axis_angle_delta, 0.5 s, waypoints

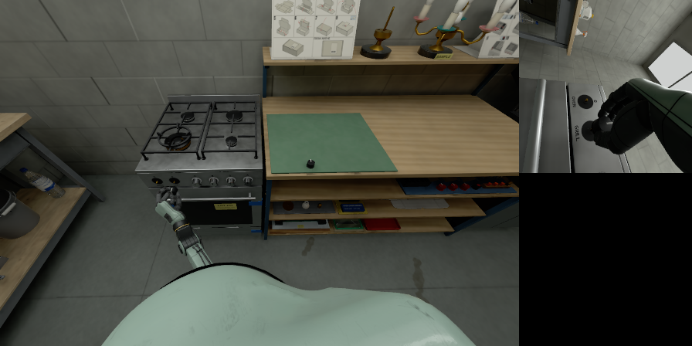R 722 86 801, 90 -42 -10, 39 69 61, 26, tips 20 33 148, 31 77 150, 8 78 150, -14 52 67. Base. Head -29 50. Camera 97 -37 1531, 56 -31 -77, -48 -88 0

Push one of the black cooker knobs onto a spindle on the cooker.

position: 1.0 0.7 -0.5; rotation: -0.40 -0.89 -0.20 5.2; gripper: 1.1; thumb: 0.3 2.2 -0.7; index: -0.2 -1.2 -0.3; middle: -0.1 -1.0 -0.3; ring: 0.0 0.0 0.0
base: 0.1 0.0 0.0
head: 0.5 0.0
